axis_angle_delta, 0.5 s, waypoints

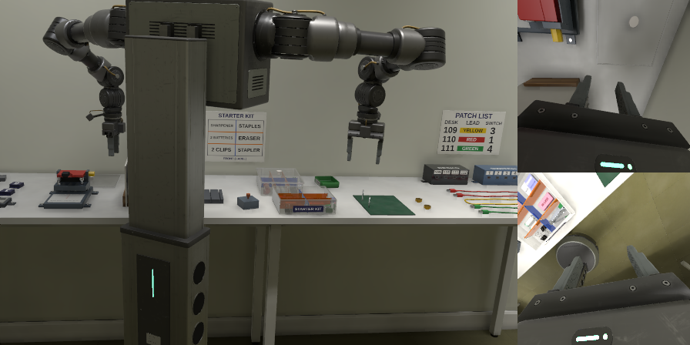R 443 -388 1033, 0 0 -100, 12 -99 0, 81. L 361 562 943, 0 0 -100, 94 35 0, 45. Base. Camera -1223 -751 1431, 88 39 -27, 41 -91 4

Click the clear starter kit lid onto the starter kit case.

right position: -0.1 -0.1 0.0; rotation: 0.66 -0.70 -0.26 0.1
left position: 0.0 -0.1 0.0; rotation: 0.87 0.48 -0.13 0.1
base: 0.0 0.0 5.2
